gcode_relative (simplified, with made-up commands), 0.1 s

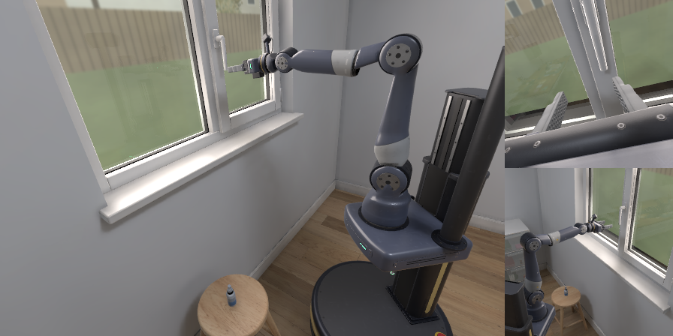R 507 -388 1308, 74 -67 -10, -67 -74 1, 70. Camera 569 665 1395, -7 -89 -45, -99 12 -8

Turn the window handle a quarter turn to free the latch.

G91 G1 X-2.7 Y-7.7 Z7.2 A0.1 B-0.3 C-0.9 S70.4
